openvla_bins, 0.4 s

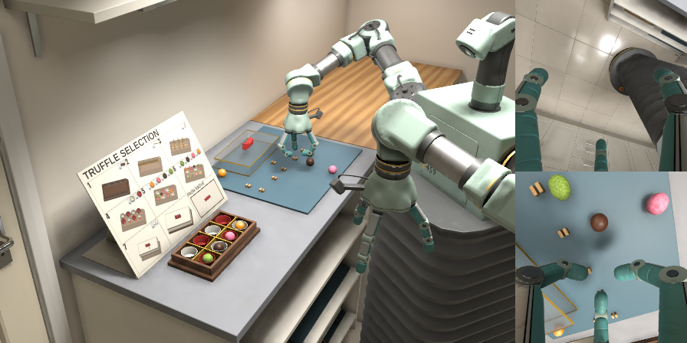R 125 -58 1823, 0 87 50, 11 49 -86, 37, tips 0 -27 133, 23 13 133, -23 13 133. L 228 129 1029, 0 87 50, -40 -46 79, 142, tips 0 82 147, 71 -41 147, -71 -41 147. Base. Camera 1786, 0 -87 -50

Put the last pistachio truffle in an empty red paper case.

159 104 183 127 117 122 67 128 128 128 128 128 128 128 128 128 128 128 128 128 128 128 255 128 128 128 128 128 128 128 128 128 128 128 128
